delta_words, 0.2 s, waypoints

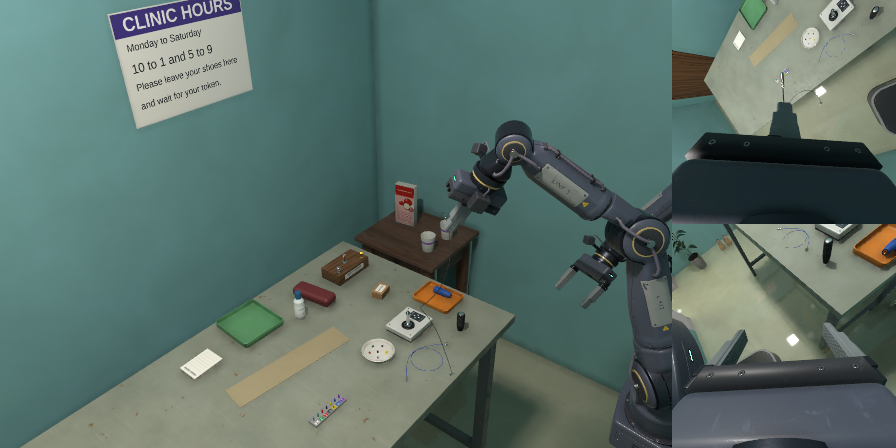R 621 1041 1303, -70 65 -29, -25 16 96, 110. L 205 614 1023, -46 87 17, 89 46 4, 0. Base. Camera 1994, -3 50 86, 100 7 0

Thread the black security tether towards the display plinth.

R right 0 L right 0 B502498501
